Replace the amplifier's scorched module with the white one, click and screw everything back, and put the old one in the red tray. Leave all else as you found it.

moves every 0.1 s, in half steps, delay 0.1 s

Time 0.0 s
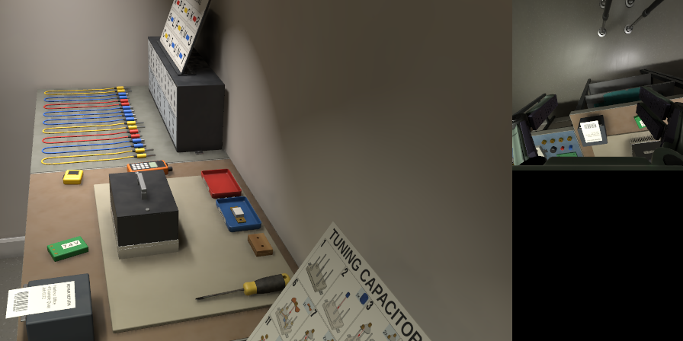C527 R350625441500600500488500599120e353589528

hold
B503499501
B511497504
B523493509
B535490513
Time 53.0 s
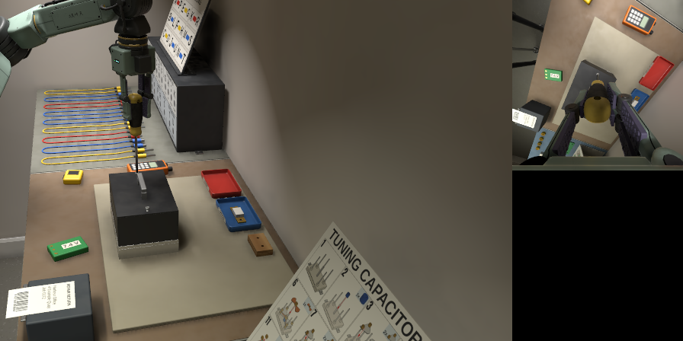C527 R438614547502600498555501583031e356586569

R500504500500384500500e499502502
R500504500500382500500e498498499
R500504500500384500500e500500500
R502504501500386500500e503500499
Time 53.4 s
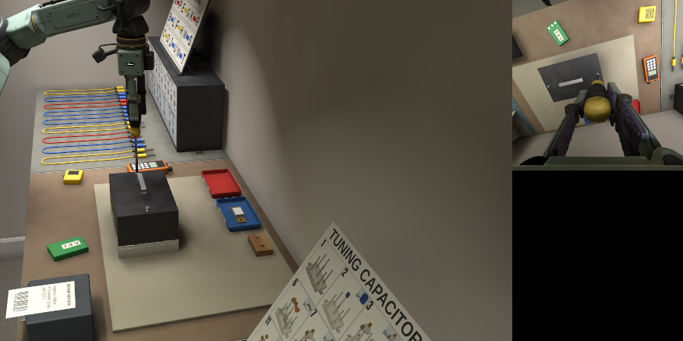C527 R438614547502600500483500598031e355586569

R502504501500388500500e504502500
R501504498501384498500e504502500
R500504500501386498500e504502502
R502504501500386500500e504498500
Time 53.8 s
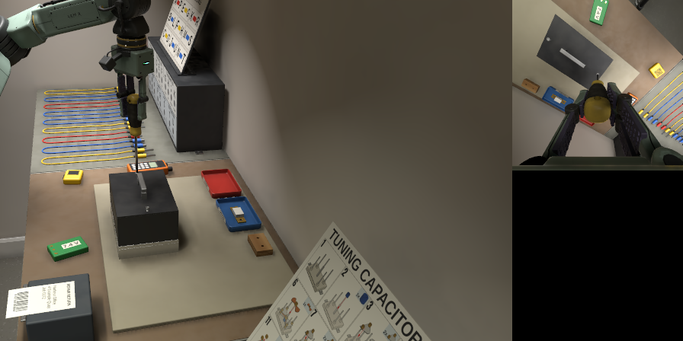C527 R438614547501600502408500540031e356586569

R502504501500386500500e506500501
R500504500501384498500e504500500
R500504500501384498500e504500500
R502504501500394500500e506504502
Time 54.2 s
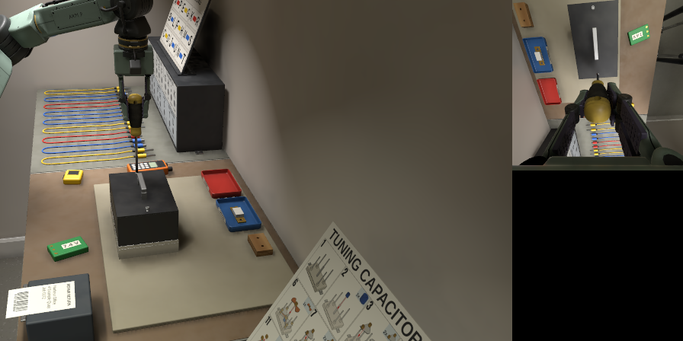C527 R438614547499600503410501456031e358585569

R502504501500434500500e507508503
hold
hold
hold
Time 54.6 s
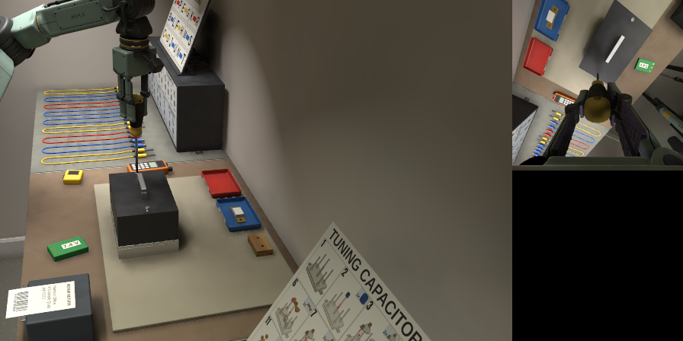C527 R438614547498600502435501424031e359586569

R500496500
R500488500500508500500
R500488500500550500500e506504502
R500496500500596500500e506514507
R500500500500614500500e505518509
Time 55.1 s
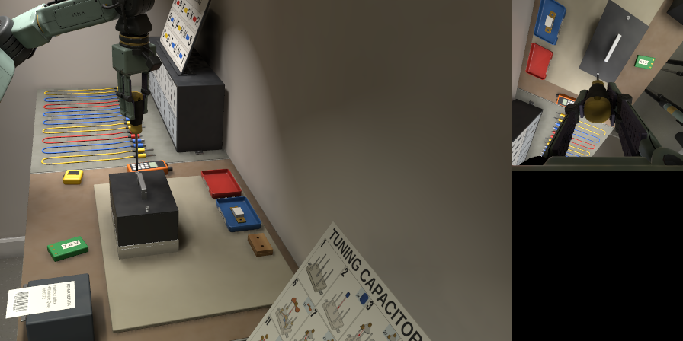C527 R438613547499600503418501443031e359587570

R500500500500618500500e505518509
R500500500500618500500e498508504
R500500500499618502500e496500500
R497498501499620502500e498506504
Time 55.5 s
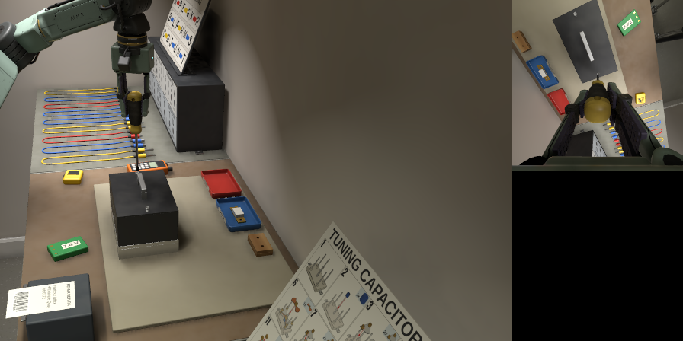C527 R438613547501600502404501528031e359590571

R500498500500618500500e498508504
R500500500500618500500e496502500
R500500500500620500500e494496499
R500500500500618500500e499502502
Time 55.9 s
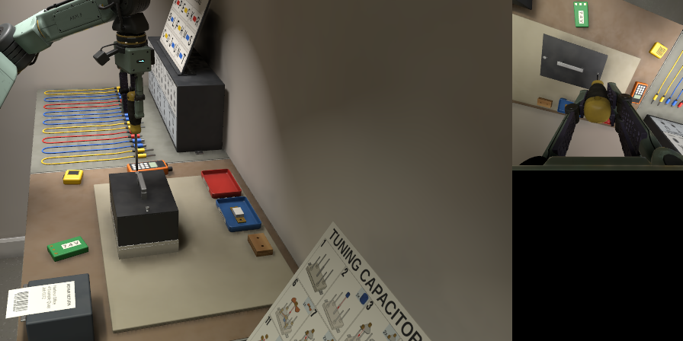C527 R438613547502600501461500592031e359590571

R500500500500620500500e502504501
R500500500500618500500e503500499
R500500500500618500500e499494497
R500500500500620500500e504500500
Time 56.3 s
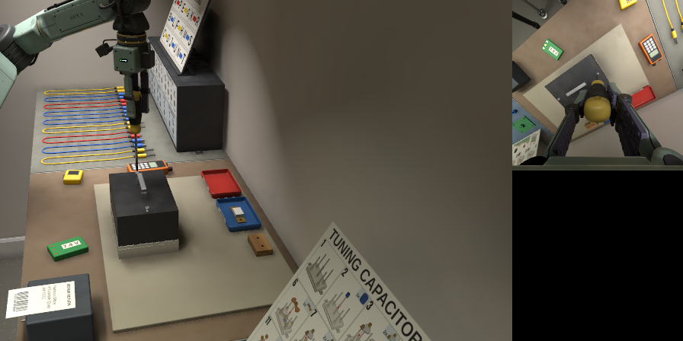C527 R438613547502600498548501588031e359590571

R499500502500618500500e508502501
R500498500500620500500e507498499
R500498500500620500500e502490494
R500500500500620500500e505496498
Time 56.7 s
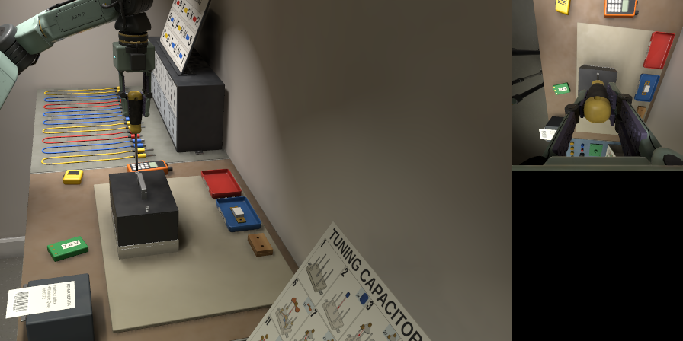C527 R438613547500600497596501529031e360591571

R500500500500616500500e506500501
R500500500500620500500e503492497
R500500500500612500500e503494497
R500506500500568500500e502502501
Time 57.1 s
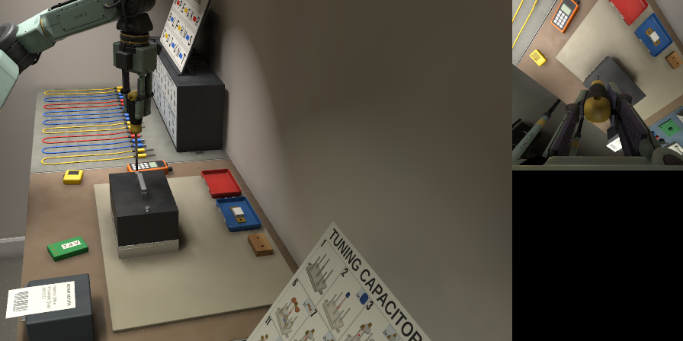C527 R438613547498600499576501435031e361589571

R500514500500518500500
R500510500500454500500e484482491
R500504500500406500500e478470486
R500502500500386500500e484482491
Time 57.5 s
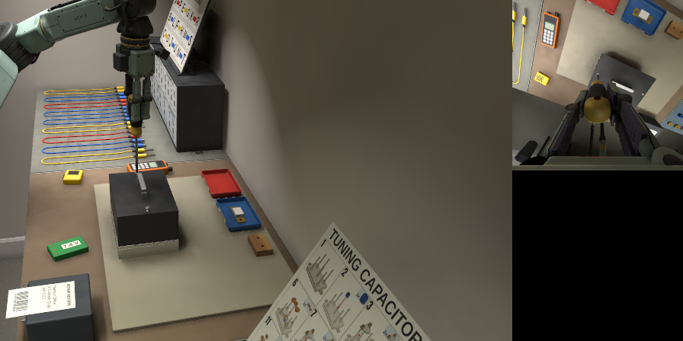C527 R438614547498600498578501438031e358587569

R500502500500380500500e492496499
R500502500500380500500e497504503
R500502500500382500500e497504503
R500502500500380500500e494500499
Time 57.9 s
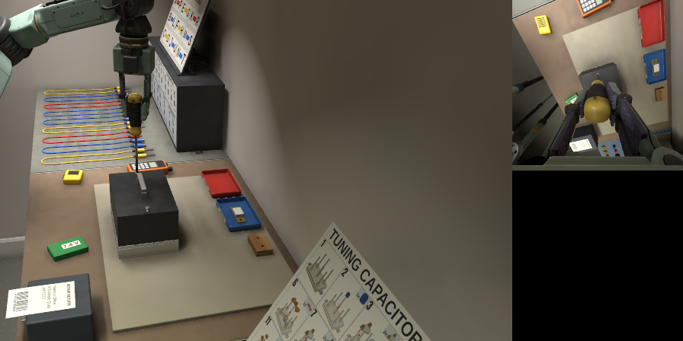C527 R438614547500600498598501522031e357586569

R500502500500380500500e494502499
R500502500500384500500e498506504
R500502500500382500500e497502501
R500502500500380500500e497502501
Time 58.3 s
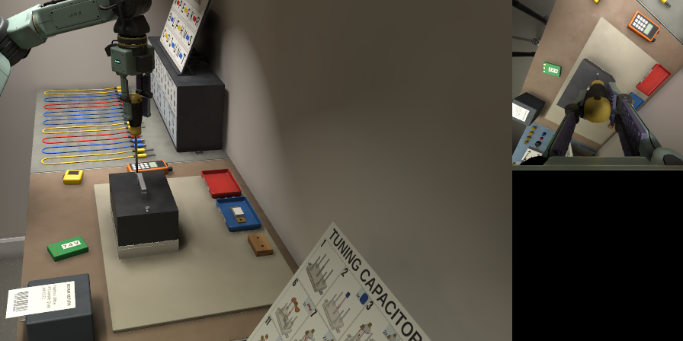C527 R438614547502600498554501584031e356587569

R500502500500382500500e500500500
R500502500500382500500e500500500
R500502500500382500500e504504502
R500504500500384500500e504500500
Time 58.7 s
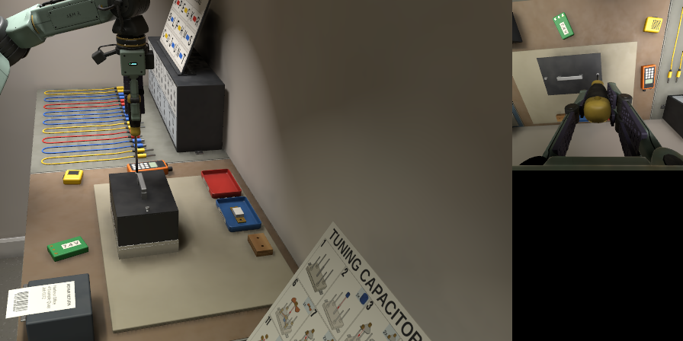C527 R438614547502600501457500590031e356586569

R502504501500382500500e506500501
R501504498500380500500e505496498
R500504500500380500500e506500501
R500504500500382500500e504500500
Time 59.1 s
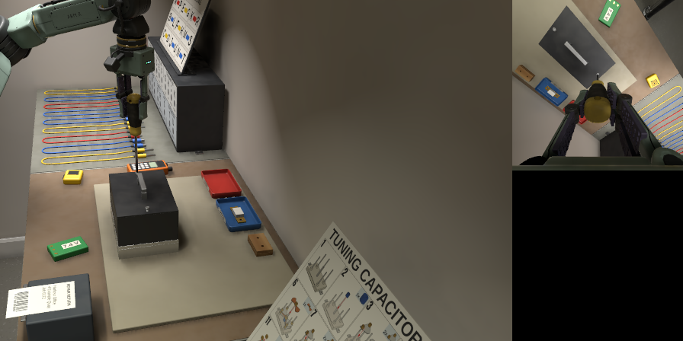C527 R438614547501600502403500523031e357586569

R502504501500382500500e506502501
R502504501500382500500e504500500
R500504500500388500500e504500500
R500504500500432500500
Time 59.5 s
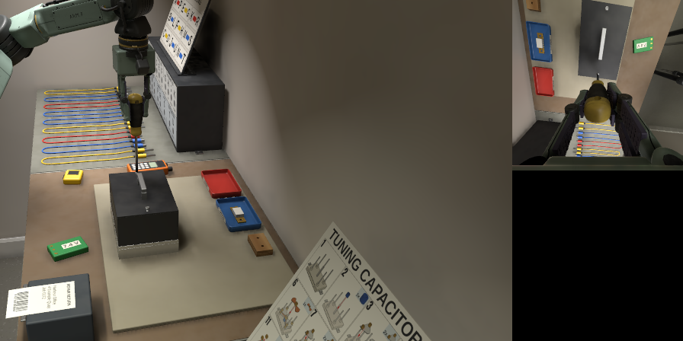C527 R438614547499600502421500439031e358585569

R500504500500474500500
hold
hold
R500496500500502500500
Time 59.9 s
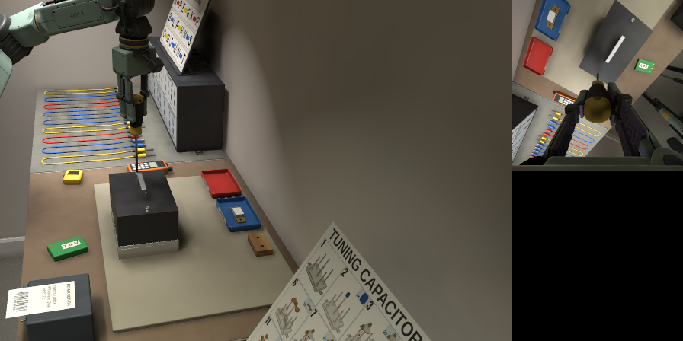C527 R438614547498600502435501424031e358585568

R500488500500510500500
R500488500500550500500
R500496500500596500500e510522511
R500500500500616500500e507520509
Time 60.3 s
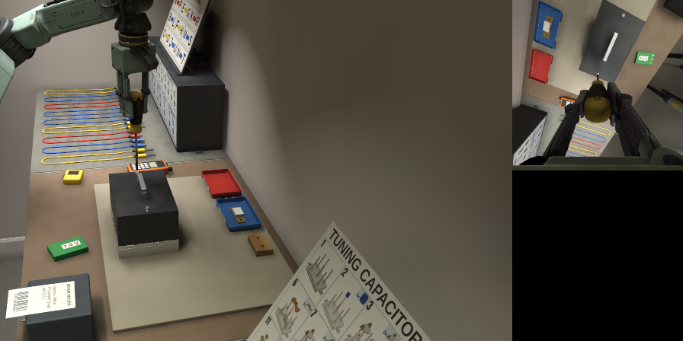C527 R438613547499600502412501453031e359587570

R499498502500616500500e501512507
R500500500499618502500e497504503
R500500500499618502500e499504502
R500500500500620500500e500510504
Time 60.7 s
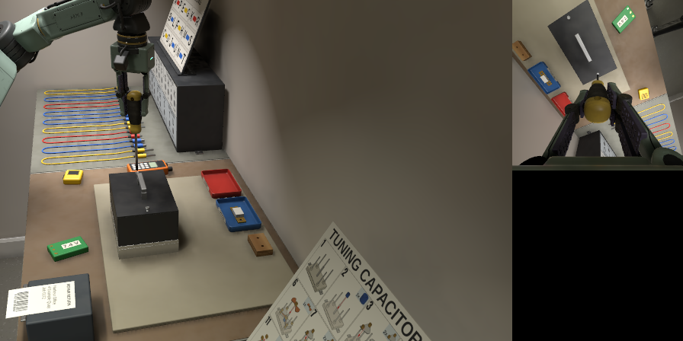C527 R438613547501600502408500539031e359590571

R500500500500616500500e495504502
R500500500500618500500e492496499
R500498500500620500500e497502501
R500498500500618500500e503508503
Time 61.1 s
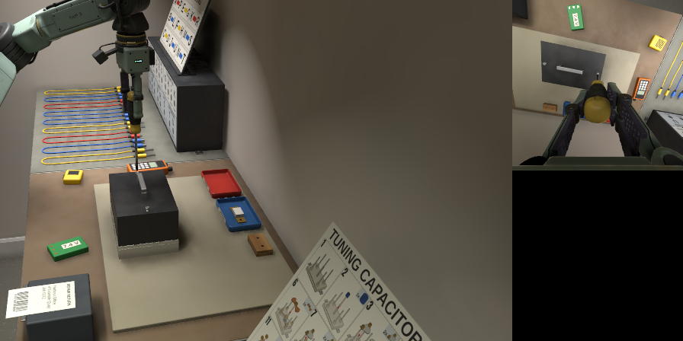C527 R438612547502600500473500596031e359590571

R500500500500618500500e500502500
R500500500499620502500e497492497
R500500500500618500500e503498499
R500500500500620500500e506504502
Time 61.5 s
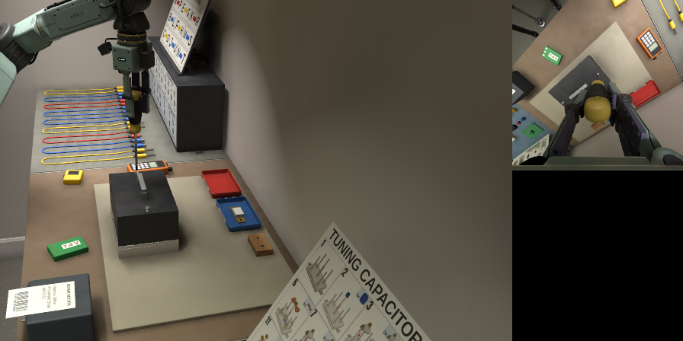C527 R438612547501600498557501582031e359590571

R500500500500620500500e504500500
R500500500500618500500e502492496
R500500500500618500500e505496498
R500498500500618500500e506502501
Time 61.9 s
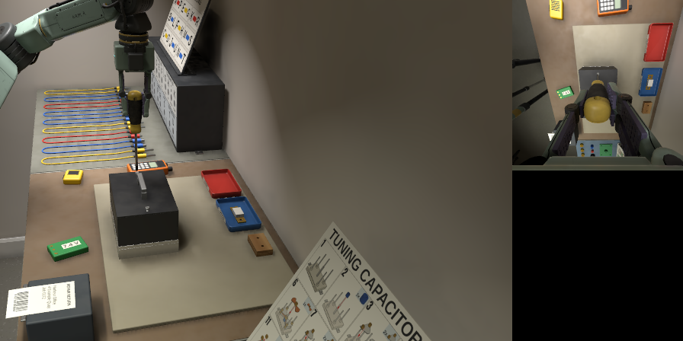C527 R438613547499600498600501506031e360590571

R500500500500618500500e505498498
R500500500500618500500e500490496
R500500500500612500500e504500500
R500506500500572500500e504504502
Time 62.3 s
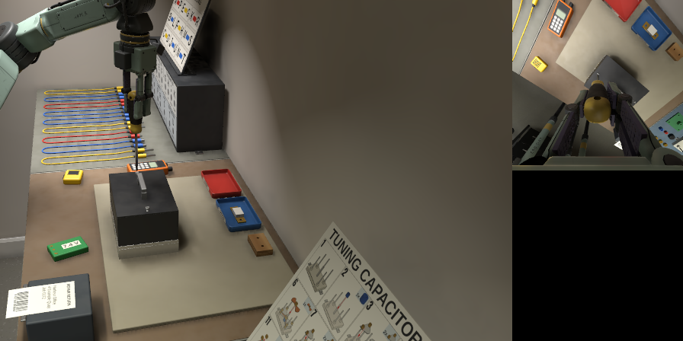C527 R438612547498600499569501427031e361590571

R500514500500516500500e492496499
R500510500500452500500e479474489
R500504500500406500500e481476489
R500502500500386500500e487488494
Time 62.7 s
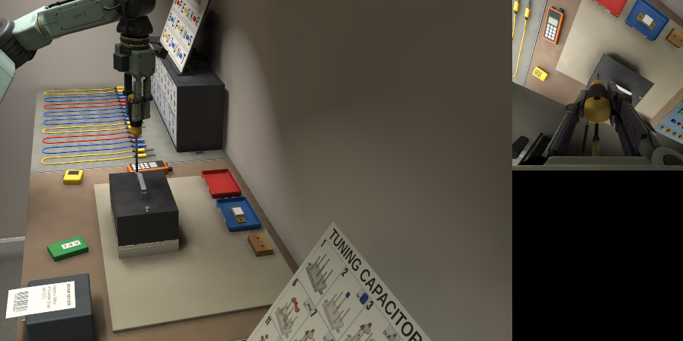C527 R438614547498600498585501448031e358586569

R500502500500384500500e492496499
R500502500500380500500e493502501
R500502500500380500500e497508503
R500502500500382500500e496502500
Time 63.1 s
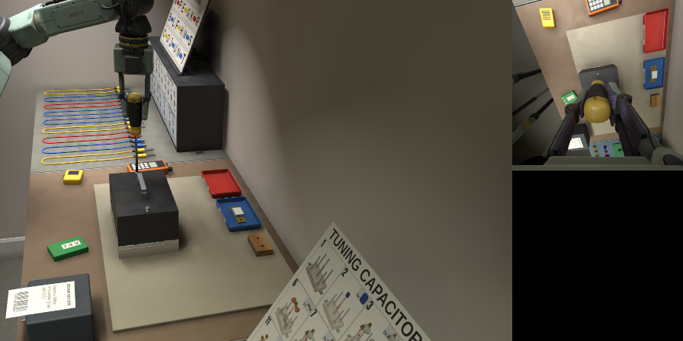C527 R438614547500600498597501522031e357586569

R500502500500382500500e495504502
R500502500500382500500e497504503
R500502500500382500500e497502501
R500502500500380500500e499504502
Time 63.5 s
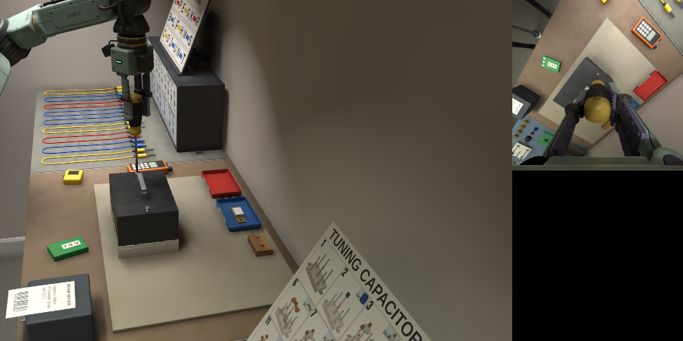C527 R438614547502600499533501594031e356586569

R500502500500382500500e500502500
R500502500500382500500e502500501
R500502500500382500500e503498499
R500502500500382500500e504498500
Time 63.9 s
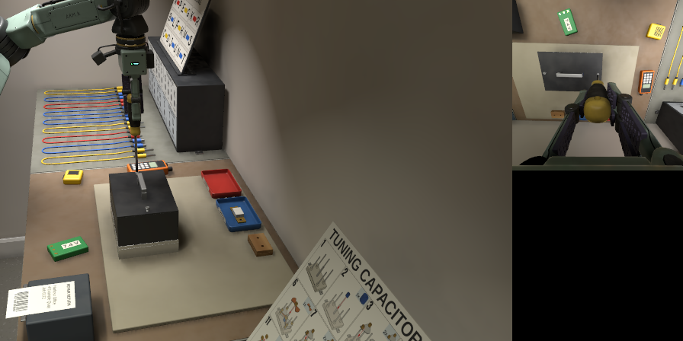C527 R438614547503600501457501590031e356586569

R500502500500382500500e506500501
R502502501500384500500e507500499
R502502501500380500500e507500499
R500504500500380500500e505498498
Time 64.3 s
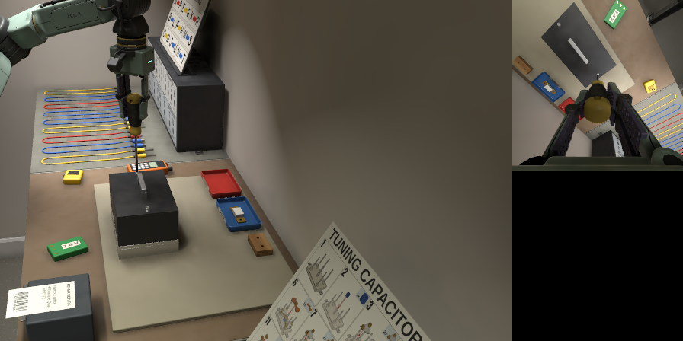C527 R438614547501600502401500511031e357586569

R500504500500384500500e504498500
R500504500500380500500e506500501
R502504501500388500500e503494497
R500504500500430500500
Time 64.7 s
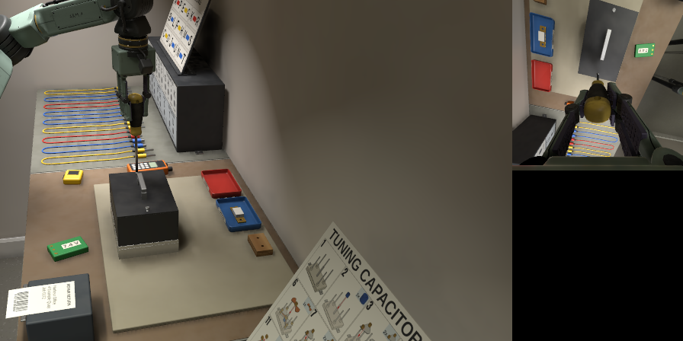C527 R438614547499600502427501431031e358585568

R499504502500476500500
hold
hold
R500496500e507508503
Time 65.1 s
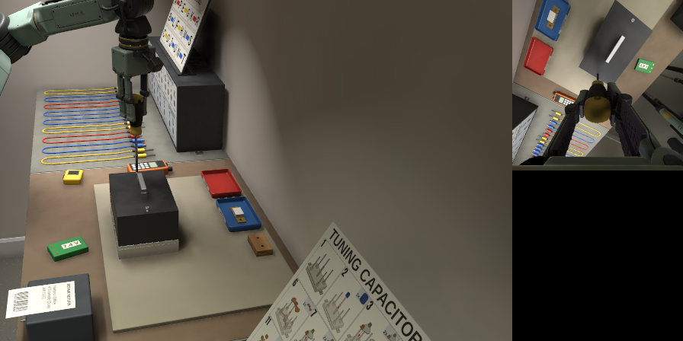C527 R438614547499600502435501424031e357584568

R500488500500510500500e514516508
R500488500500550500500e514516508
R500496500500594500500e511520509
R500500500500614500500e508518508
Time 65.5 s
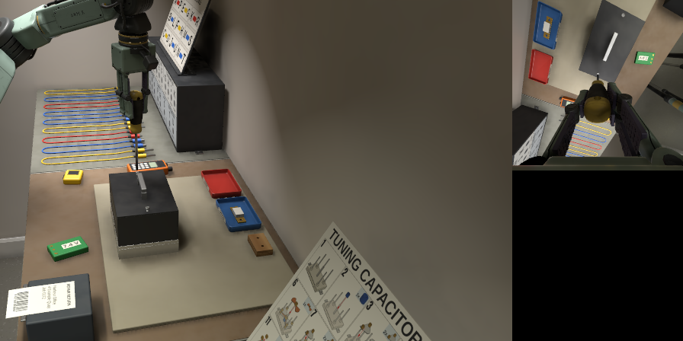C527 R438612547500600503412501453031e360588570

R500500500500616500500e498506504
R500498500500618500500e496500500
R500498500500618500500e498506504
R500500500500618500500e498506504
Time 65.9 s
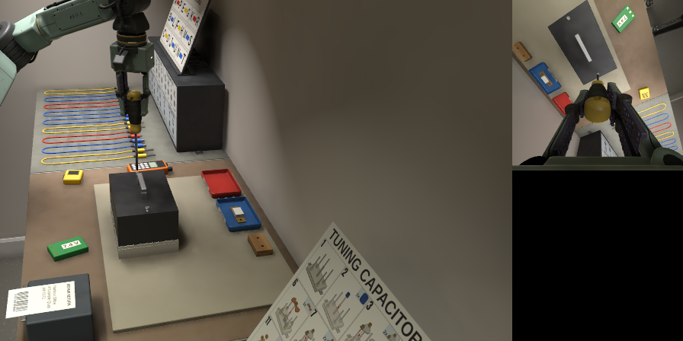C527 R438612547502600502408501538031e359590571

R500500500500620500500e497502501
R500500500499618502500e496498498
R500500500500616500500e500502500
R500500500500620500500e499502502
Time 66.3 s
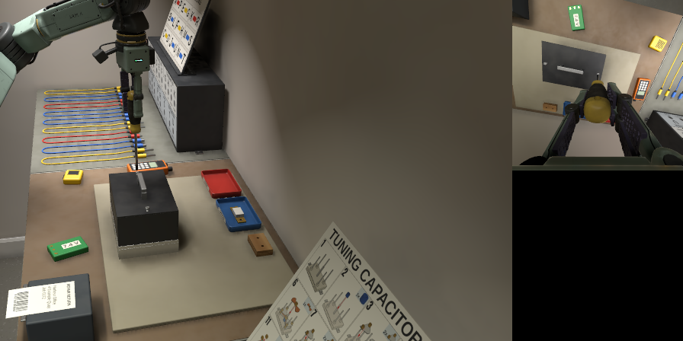C527 R438612547502600500472501596031e359590571

R499500502500620500500e502500501
R500500500500618500500e501496498
R500500500500618500500e504502500
R500498500500618500500e504500500
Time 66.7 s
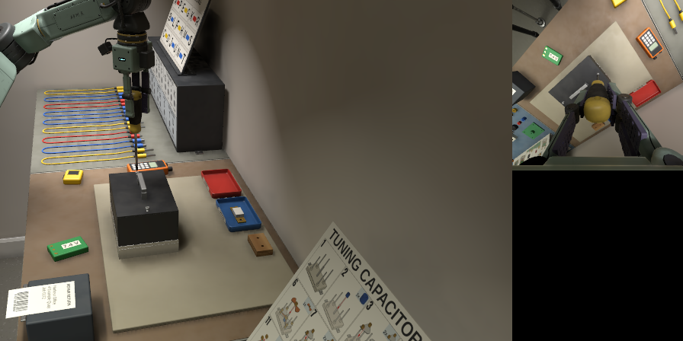C527 R438612547501600498558501581031e359590571

R500500500500618500500e504498500
R500500500500620500500e503494497
R500500500500618500500e505498498
R500498500500616500500e505498498
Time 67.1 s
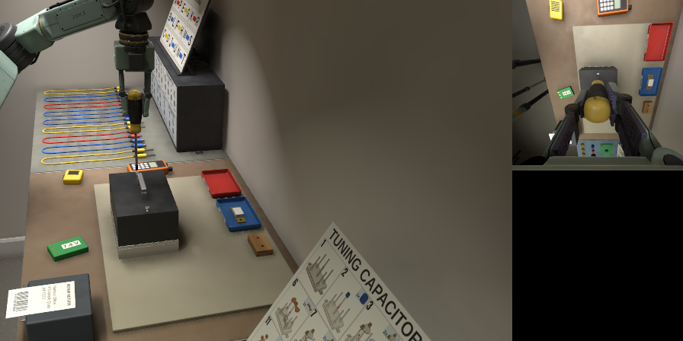C527 R438612547499600498600501506031e360590571

R500498500500618500500e502492496
R500500500500620500500e502492496
R500502500500610500500e504500500
R500508500500570500500
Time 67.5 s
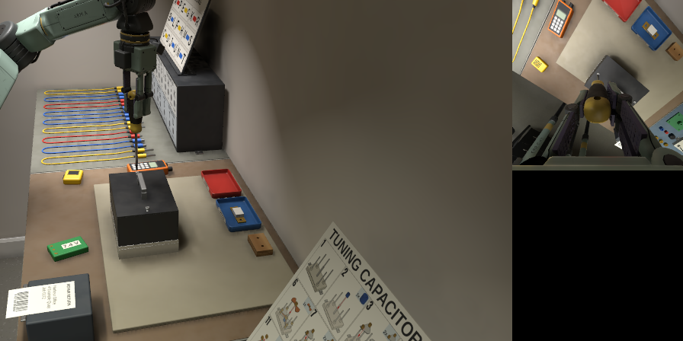C527 R438612547497600499569501427031e361589570

R501512498500516500500
R500508500500454500500e483482493
R499504502500406500500e472464484
R499502502500384500500e481478489
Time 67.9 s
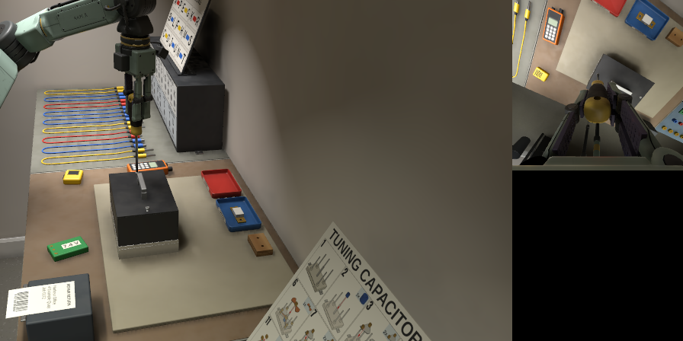C527 R438614547498600499578501438031e360589570

R500502500500380500500e490494498
R500502500502382501500e495502502
R500502500502382501500e497506503
R500502500500382500500e495504502
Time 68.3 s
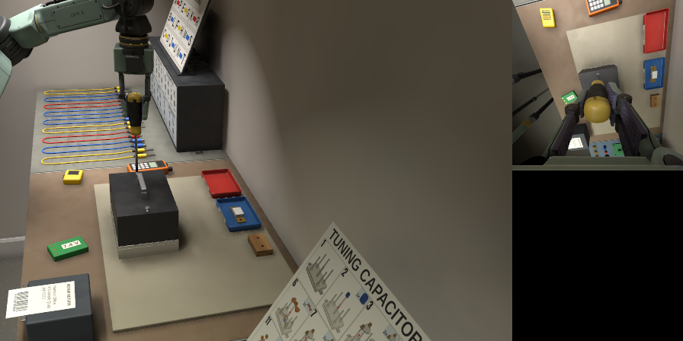C527 R438614547500600498594501533031e357586569

R500502500500380500500e492498499
R500502500500382500500e494500499
R500502500500382500500e497504501
R500502500500384500500e497502501
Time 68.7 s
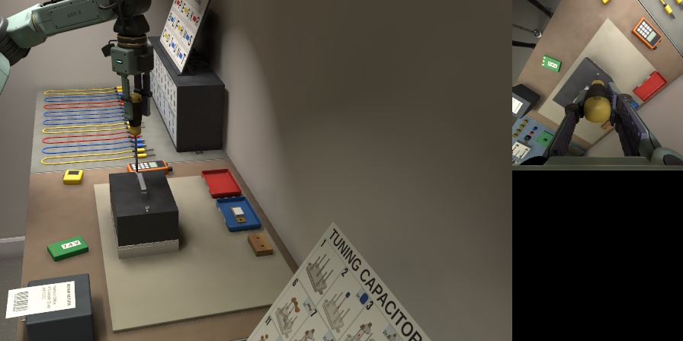C527 R438614547502600499533501594031e356586569

R500502500500380500500e499502502
R500502500500380500500e503504503
R500502500500384500500e502500501
R500502500500382500500e504500500
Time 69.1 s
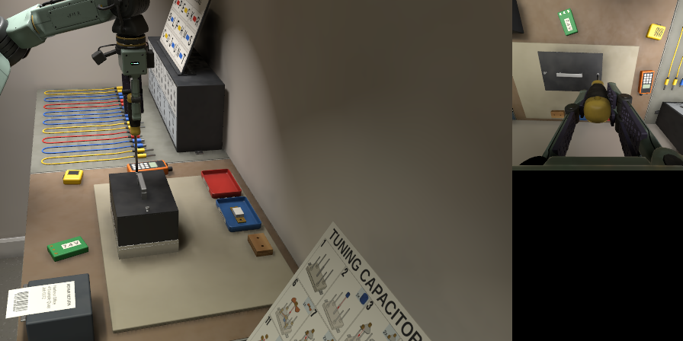C527 R438614547502600501447501585031e356586569

R500502500500382500500e503498497
R500502500500382500500e507500499
R500502500500380500500e506500501
R502502501500382500500e509498500
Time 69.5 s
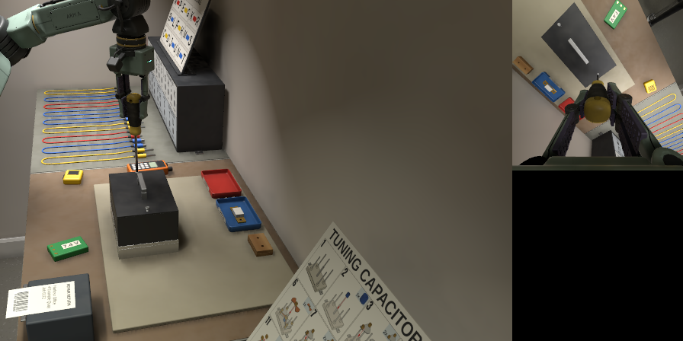C527 R438614547501600502401501512031e356586569

R502502501500382500500e507498499
R500502500502380501500e506500501
R500504500502388501500e504500500
R500504500500432500500
